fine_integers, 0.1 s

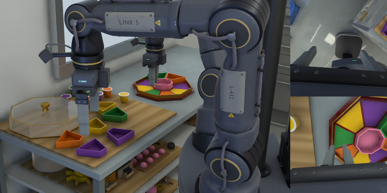R 282 -553 68, 0 -1 -100, -36 -93 1, 19. L 386 198 265, 0 0 -100, 0 -100 0, 110. Base. Camera 202 1103 705, 6 -92 -39, -100 -7 2
28243,-55303,6755,30824,-5774,-10,1882,38566,19845,26502,-31398,-2,33,11000,0,0,0

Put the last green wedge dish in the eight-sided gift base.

31507,-49261,6785,31035,-4924,-45,1882,38571,19844,26499,-31413,0,14,11000,0,-7,4
